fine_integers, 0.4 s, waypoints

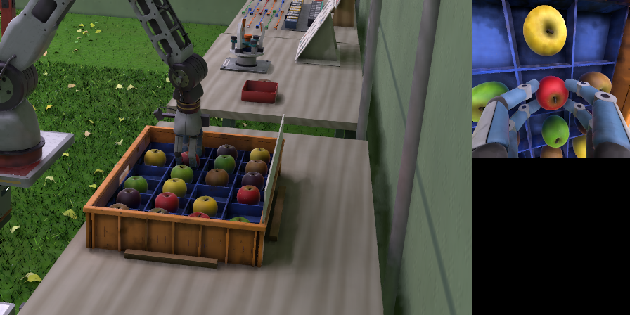R 750 75 72, 0 22 -98, 1 98 22, 38, tips 19 -26 146, 18 29 146, -18 27 146, -18 -26 146. Base. Camera 1075 -1788 797, -10 93 -35, 99 13 6
75047,7549,7222,111,31206,3485,3819,1891,-2564,14603,1842,2855,14599,-1842,2658,14603,-1842,-2579,14575,0,0,0

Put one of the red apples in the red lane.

75060,7537,7029,150,31171,3434,3473,1882,-2674,14604,1842,2866,14698,-1842,2769,14604,-1842,-2686,14576,3,-1,0
